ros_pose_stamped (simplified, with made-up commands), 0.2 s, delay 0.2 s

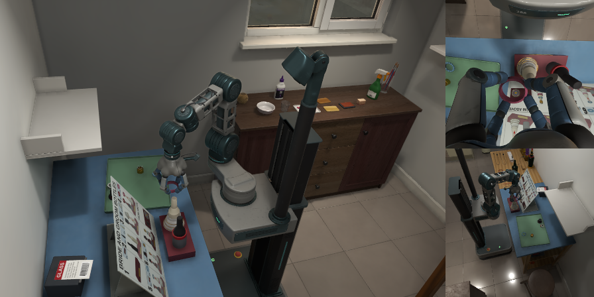R 344 -14 215, 0 -1 -100, 68 73 0, 49, tips 0 -44 157, 25 0 157, 0 24 157, -42 0 157. Base. Camera 542 1027 1211, -28 -75 -60, -95 29 8
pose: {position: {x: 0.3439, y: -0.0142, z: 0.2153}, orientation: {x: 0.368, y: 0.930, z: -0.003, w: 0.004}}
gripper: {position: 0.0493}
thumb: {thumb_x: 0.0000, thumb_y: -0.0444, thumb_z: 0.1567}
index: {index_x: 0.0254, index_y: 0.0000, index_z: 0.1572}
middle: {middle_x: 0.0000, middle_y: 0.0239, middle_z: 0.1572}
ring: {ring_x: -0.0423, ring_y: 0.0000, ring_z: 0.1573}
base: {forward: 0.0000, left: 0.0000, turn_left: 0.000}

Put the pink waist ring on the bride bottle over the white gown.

pose: {position: {x: 0.3395, y: 0.0299, z: 0.2074}, orientation: {x: 0.366, y: 0.931, z: 0.001, w: 0.001}}
gripper: {position: 0.0347}
thumb: {thumb_x: 0.0000, thumb_y: -0.0346, thumb_z: 0.1543}
index: {index_x: 0.0133, index_y: -0.0010, index_z: 0.1521}
middle: {middle_x: -0.0020, middle_y: 0.0099, middle_z: 0.1512}
ring: {ring_x: -0.0264, ring_y: -0.0010, ring_z: 0.1533}
